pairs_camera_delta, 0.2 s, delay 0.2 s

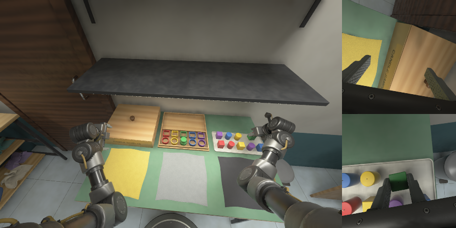R 511 129 796, -2 34 94, 100 -3 3, 32. L -355 133 725, 0 27 96, 0 -96 27, 110. Base. Head 0 46. Camera 1515, 0 -70 -72

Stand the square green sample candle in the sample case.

R: position x=-64 y=-30 z=-22 rotation rx=+0.1 ry=+0.4 rz=+0.4 grip=-5 | L: position x=+0 y=+0 z=+0 | base forward=+0 left=+0 turn_left=+0.0 | head pan=+0.0 tilt=+0.1
